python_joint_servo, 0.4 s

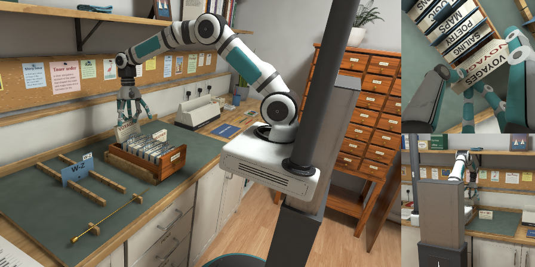R joints -6 46 72 5 72 5, 668 84 1000, -18 7 -98, 98 -2 -19, 15, tips 0 -17 146, 89 -29 145, 8 12 145, -8 12 145, -89 -29 145. Torso joints 722. Base. Camera -107 855 1410, 44 -81 -39, -85 -51 10
arm.servo_j([-0.100, 0.803, 1.264, 0.092, 1.252, 0.093])
arm.gripper.move(0.015)
arm.move_thumb(0.000, -0.017, 0.146)
arm.move_index(0.089, -0.029, 0.145)
arm.move_middle(0.008, 0.012, 0.145)
arm.move_ring(-0.008, 0.012, 0.145)
arm.move_little(-0.089, -0.029, 0.145)
torso.move(0.722)
base.move(0.000, 0.000, 0.000)

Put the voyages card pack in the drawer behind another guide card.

arm.servo_j([-0.090, 0.810, 1.266, 0.114, 1.258, 0.073])
arm.gripper.move(0.001)
arm.move_thumb(0.000, 0.013, 0.124)
arm.move_index(0.089, -0.029, 0.146)
arm.move_middle(0.006, -0.011, 0.132)
arm.move_ring(-0.007, -0.012, 0.132)
